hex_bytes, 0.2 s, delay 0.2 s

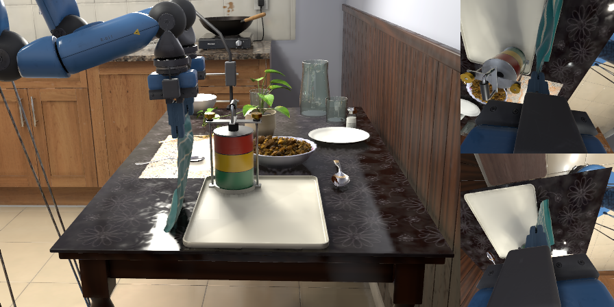R -117 298 1134, 4 100 -1, -100 4 3, 2. L -110 299 1339, 4 100 -1, -100 4 3, 2. Base. Camera 525, -1 29 96, 100 3 0

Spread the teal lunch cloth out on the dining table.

8057AF7877F27EF812FFF8037947937DC80C82EFFF800800800
